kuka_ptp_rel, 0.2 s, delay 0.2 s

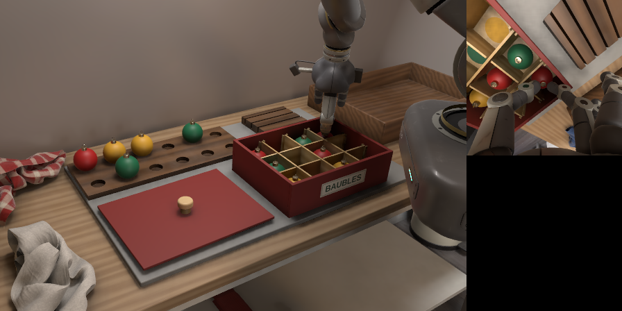R joints 21 48 -48 120 53 40 -31, 275 -432 99, 0 -11 -99, -3 -99 11, 12, tips 0 -19 176, 30 109 168, 0 16 178, -30 110 168. Torso joints 816. Base. Camera 308 712 628, 15 -86 -49, -98 -19 3

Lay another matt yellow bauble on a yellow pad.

PTP_REL {A1 -5.01, A2 -0.31, A3 -2.17, A4 -1.60, A5 -3.71, A6 2.78, A7 5.87}
GRIP(11.7)
SET_index({index_x 0.0, index_y 3.7, index_z -2.3})
SET_ring({ring_x 0.0, ring_y 3.0, ring_z -2.5})
